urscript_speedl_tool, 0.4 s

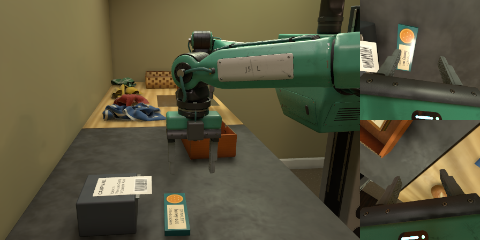R 84 242 1181, 0 100 -1, -89 1 47, 76. L 28 283 605, 0 100 0, 100 0 8, 75. Base. Camera 382, 0 28 96, 100 0 0

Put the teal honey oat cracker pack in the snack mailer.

speedl(in_tool([0.000, 0.000, 0.000, 0.00, 0.00, 0.00]), a=5) # right
rq_move(79) # right
speedl(in_tool([-0.048, -0.046, 0.068, 0.00, 0.00, 0.00]), a=5) # left
rq_move(81) # left
set_base([0.000, 0.000, 0.000])
